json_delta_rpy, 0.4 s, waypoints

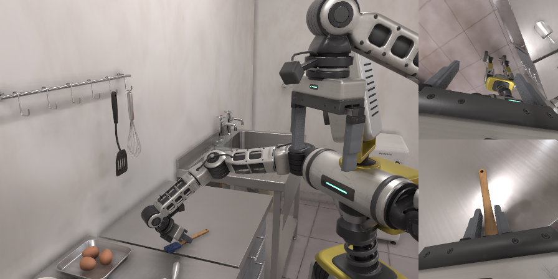R 368 -479 -14, -66 -23 -71, -33 94 0, 25. L 376 223 540, 0 0 -100, 0 -100 0, 110. Camera 760 646 719, -39 -88 -28, -91 40 -1

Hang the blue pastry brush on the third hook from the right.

{"right": {"position": {"x": 0.4, "y": -0.2, "z": 16.0}, "grip": 0.01}, "left": {"position": {"x": 0.0, "y": -0.2, "z": -0.1}}}
